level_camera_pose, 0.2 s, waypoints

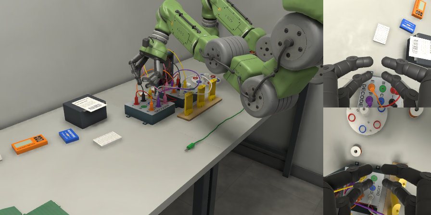R 192 387 1306, -1 98 19, 87 11 -49, 11, tips 18 -14 131, 18 14 130, -18 16 147, -18 -16 146. L -68 382 995, -38 86 -35, -84 -16 52, 12, tips 18 14 131, 18 -14 130, -18 -16 146, -18 16 147. Base. Camera 560, 0 43 90, 100 0 0
R548597576499598519587511451011t500500500i500500500m500500500r500500500 L483595499462586465416484552012t500500500i500500500m500500500r500500500 B500500500

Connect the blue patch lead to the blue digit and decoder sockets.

R550596576503597526590508457012t500500499m500500501 L482595493454577457421487560012t500501499r500501500
